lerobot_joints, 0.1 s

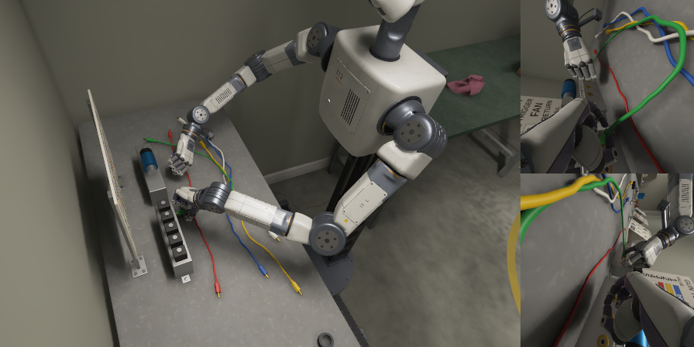R joints 21 47 -42 86 98 -24 -120, 605 -241 38, 80 2 -60, -2 100 0, 0, tips 17 40 106, 20 52 107, 7 44 68, -10 41 61, -21 40 55. L joints 36 9 -49 74 43 -49 -60, 612 -49 37, 51 1 -86, -2 100 0, 8, tips 19 -30 106, 18 -63 108, 6 -45 63, -10 -43 55, -22 -42 51. Torso joints 832. Base. Camera 716 612 1026, -32 -56 -76, -91 40 9
{"right_j1.pos": 21.5, "right_j2.pos": 46.7, "right_j3.pos": -42.2, "right_j4.pos": 85.8, "right_j5.pos": 97.5, "right_j6.pos": -23.7, "right_j7.pos": -120.4, "right_grip.pos": 0, "right_thumb_x.pos": 16.8, "right_thumb_y.pos": 40.4, "right_thumb_z.pos": 106.4, "right_index_x.pos": 20.1, "right_index_y.pos": 52.2, "right_index_z.pos": 107.3, "right_middle_x.pos": 6.5, "right_middle_y.pos": 43.7, "right_middle_z.pos": 67.8, "right_ring_x.pos": -9.7, "right_ring_y.pos": 41.0, "right_ring_z.pos": 60.6, "right_little_x.pos": -21.5, "right_little_y.pos": 39.8, "right_little_z.pos": 55.0, "left_j1.pos": 36.1, "left_j2.pos": 8.8, "left_j3.pos": -48.8, "left_j4.pos": 74.5, "left_j5.pos": 43.2, "left_j6.pos": -48.7, "left_j7.pos": -60.5, "left_grip.pos": 9, "left_thumb_x.pos": 19.3, "left_thumb_y.pos": -30.4, "left_thumb_z.pos": 105.8, "left_index_x.pos": 18.2, "left_index_y.pos": -62.8, "left_index_z.pos": 107.7, "left_middle_x.pos": 6.2, "left_middle_y.pos": -44.7, "left_middle_z.pos": 63.0, "left_ring_x.pos": -10.0, "left_ring_y.pos": -43.3, "left_ring_z.pos": 55.4, "left_little_x.pos": -21.9, "left_little_y.pos": -41.8, "left_little_z.pos": 50.7, "t1.pos": 832.4, "forward.pos": 0.0, "left.pos": 0.0, "turn_left.pos": 0.0}

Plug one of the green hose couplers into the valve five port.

{"right_j1.pos": 21.5, "right_j2.pos": 46.6, "right_j3.pos": -42.2, "right_j4.pos": 85.7, "right_j5.pos": 97.6, "right_j6.pos": -23.7, "right_j7.pos": -120.5, "right_grip.pos": 0, "right_thumb_x.pos": 17.9, "right_thumb_y.pos": 42.7, "right_thumb_z.pos": 104.7, "right_index_x.pos": 20.1, "right_index_y.pos": 50.2, "right_index_z.pos": 106.3, "right_middle_x.pos": 6.5, "right_middle_y.pos": 43.7, "right_middle_z.pos": 67.9, "right_ring_x.pos": -9.8, "right_ring_y.pos": 41.1, "right_ring_z.pos": 60.6, "right_little_x.pos": -21.2, "right_little_y.pos": 39.7, "right_little_z.pos": 55.0, "left_j1.pos": 35.0, "left_j2.pos": 9.3, "left_j3.pos": -49.2, "left_j4.pos": 76.2, "left_j5.pos": 42.4, "left_j6.pos": -48.6, "left_j7.pos": -60.0, "left_grip.pos": 8, "left_thumb_x.pos": 18.3, "left_thumb_y.pos": -30.4, "left_thumb_z.pos": 105.8, "left_index_x.pos": 17.2, "left_index_y.pos": -63.8, "left_index_z.pos": 107.7, "left_middle_x.pos": 6.2, "left_middle_y.pos": -43.7, "left_middle_z.pos": 66.0, "left_ring_x.pos": -10.0, "left_ring_y.pos": -42.3, "left_ring_z.pos": 57.4, "left_little_x.pos": -22.2, "left_little_y.pos": -41.5, "left_little_z.pos": 51.2, "t1.pos": 832.4, "forward.pos": 0.1, "left.pos": 0.0, "turn_left.pos": 0.0}
